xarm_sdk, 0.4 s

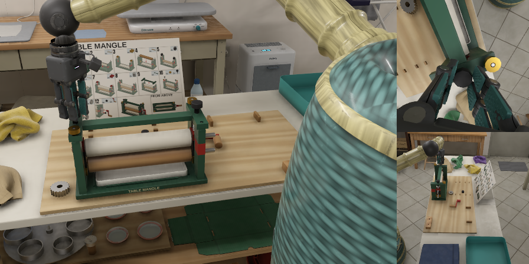R 818 -155 247, 0 0 -100, -15 99 0, 29. Base. Camera 64 462 706, 46 -74 -49, -84 -54 2
arm.set_servo_cartesian([817.9, -155.0, 247.2, -179.9, -0.2, -171.4])
arm.set_gripper_position(217)
base.move(0.0, 0.0, 0.0)

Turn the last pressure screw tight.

arm.set_servo_cartesian([817.7, -154.6, 246.8, -179.9, -0.2, -190.2])
arm.set_gripper_position(133)
